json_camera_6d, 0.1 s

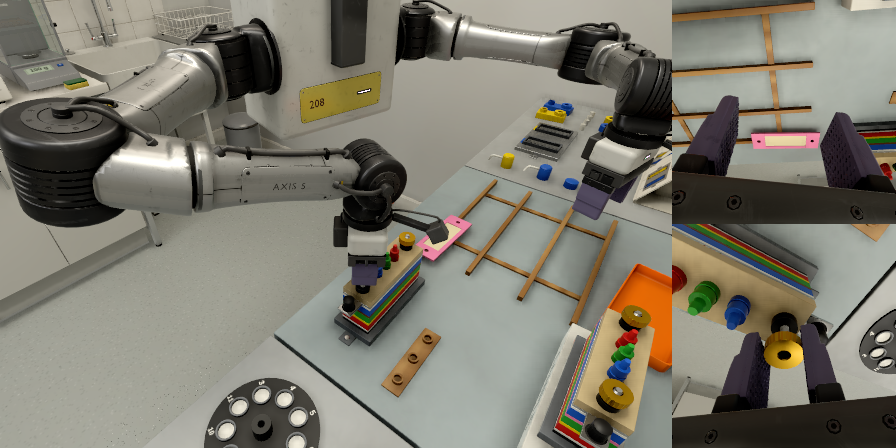R 44 71 603, 0 79 62, -3 61 -79, 28. L 418 -39 601, 0 79 62, -82 36 -45, 68. Base. Camera 1418, 0 -79 -62
{"right": {"position": [0.044, 0.071, 0.603], "rotation": [0.999, 0.023, -0.026, -0.035, 0.615, -0.788], "gripper": 0.028}, "left": {"position": [0.418, -0.039, 0.601], "rotation": [0.578, 0.503, -0.642, -0.816, 0.358, -0.454], "gripper": 0.068}, "base": [0.000, 0.000, 0.000]}

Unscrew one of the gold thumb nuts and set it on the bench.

{"right": {"position": [0.048, 0.053, 0.589], "rotation": [0.958, 0.178, -0.225, -0.287, 0.590, -0.755], "gripper": 0.000}, "left": {"position": [0.417, -0.039, 0.601], "rotation": [0.578, 0.503, -0.642, -0.816, 0.358, -0.454], "gripper": 0.068}, "base": [0.000, 0.000, 0.000]}
